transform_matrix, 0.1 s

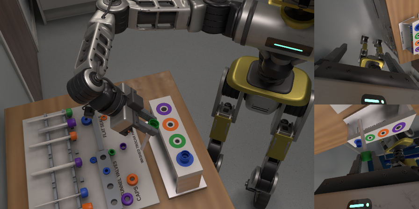R 428 -265 242, -28 59 -76, -88 -47 -3, 29. L 307 149 382, 0 0 -100, 0 -100 0, 110. Base. Camera 848 -81 910, -57 -23 -79, -37 93 0
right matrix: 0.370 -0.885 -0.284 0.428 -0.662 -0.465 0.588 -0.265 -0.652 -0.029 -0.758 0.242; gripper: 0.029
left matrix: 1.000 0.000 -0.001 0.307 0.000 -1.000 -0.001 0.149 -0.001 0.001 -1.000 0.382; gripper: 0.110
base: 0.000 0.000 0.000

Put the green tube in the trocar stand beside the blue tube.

right matrix: 0.295 -0.899 -0.325 0.411 -0.574 -0.439 0.691 -0.240 -0.764 -0.017 -0.645 0.255; gripper: 0.000
left matrix: 1.000 0.000 0.000 0.307 0.000 -1.000 -0.001 0.149 0.000 0.001 -1.000 0.382
